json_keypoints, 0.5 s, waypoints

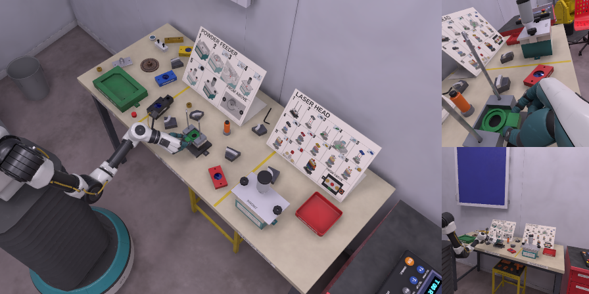R 542 -441 81, 76 -27 -59, -32 -95 2, 10, tips 16 30 124, 15 65 125, 7 44 64, -10 43 57, -22 41 52. Base. Camera -231 -1054 1503, 48 27 -84, 49 -87 0
{"arm": {"points": [451.4, -407.9, 152.1, 547.0, -426.5, 80.5, 537.4, -454.8, 81.2], "thumb": [15.9, 29.8, 124.5], "index": [15.0, 64.7, 124.9], "middle": [6.8, 44.5, 63.7], "ring": [-10.0, 42.6, 57.3], "little": [-21.5, 41.2, 51.9]}, "base": [0.0, 0.0, 0.000]}

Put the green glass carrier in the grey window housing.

{"arm": {"points": [453.7, -408.7, 151.3, 549.6, -426.5, 79.7, 539.5, -456.3, 80.4], "thumb": [16.2, 27.3, 124.5], "index": [15.1, 67.0, 125.0], "middle": [6.8, 44.5, 63.9], "ring": [-10.3, 42.8, 57.0], "little": [-21.4, 41.7, 51.5]}, "base": [0.0, -0.1, 0.000]}
